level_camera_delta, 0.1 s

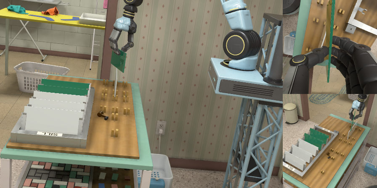R -60 437 1975, -14 98 -11, -92 -17 -34, 0, tips 0 -14 175, 30 9 178, 0 9 178, -30 9 178. Camera 679, 4 32 95, 99 -13 0

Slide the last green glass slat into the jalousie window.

R468499483495481504500t500524487i500488495m500486494r500487494
